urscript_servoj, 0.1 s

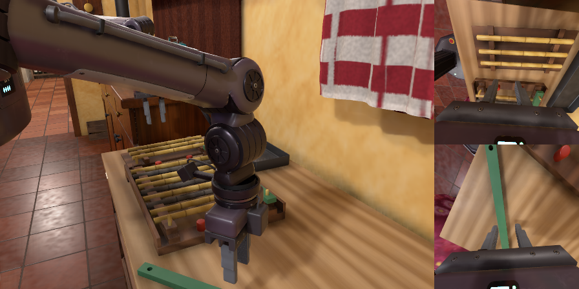R joints 105 54 -122 91 -70 9 -13, 505 -339 69, 0 1 -100, 66 75 1, 37. L joints 121 72 -123 114 -74 14 51, 427 303 143, 3 -19 -98, 98 17 0, 36. Torso joints 627. Base. Camera 385 -742 430, 21 91 -35, 97 -24 -3
servoj([1.8356, 0.9466, -2.1310, 1.5813, -1.2163, 0.1520, -0.2301]) # right
rq_move(169) # right
servoj([2.1089, 1.2566, -2.1461, 1.9889, -1.2986, 0.2402, 0.8947]) # left
rq_move(172) # left
set_torso([0.627])
set_base([0.000, 0.000, 0.0000])

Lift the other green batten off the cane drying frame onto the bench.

servoj([1.8348, 0.8653, -2.0602, 1.5647, -1.2652, 0.2029, -0.0845]) # right
servoj([2.1079, 1.2550, -2.1465, 1.9867, -1.2975, 0.2406, 0.8940]) # left
set_base([0.000, 0.000, 0.0001])
